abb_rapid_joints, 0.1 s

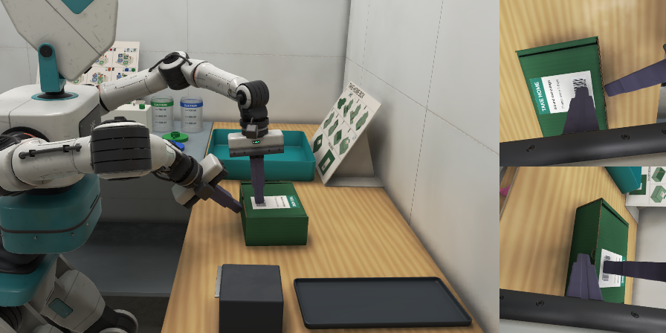R joints 112 37 -116 129 -137 48 16, 489 -20 61, 62 44 -65, 72 0 69, 0. L joints 114 -2 -112 59 -63 82 -34, 546 -22 86, 9 0 -100, -100 0 -9, 0. Torso joints 238. Camera 431 -1148 564, 7 94 -33, 100 -7 3
T_ROB_R: MoveAbsJ [111.9,37.2,-116.1,129.1,-137.4,48.0,15.9], vmax, fine, tool0;
T_ROB_R: g_MoveTo 0.0;
T_ROB_L: MoveAbsJ [113.8,-1.7,-111.5,59.2,-62.6,81.7,-34.4], vmax, fine, tool0;
T_ROB_L: g_MoveTo 0.0;
Set_torso [237.7];

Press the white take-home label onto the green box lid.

T_ROB_R: MoveAbsJ [111.9,37.1,-116.1,128.7,-137.5,47.9,15.9], vmax, fine, tool0;
T_ROB_R: g_MoveTo 0.2;
T_ROB_L: MoveAbsJ [113.5,-1.1,-111.2,60.8,-61.7,82.2,-33.6], vmax, fine, tool0;
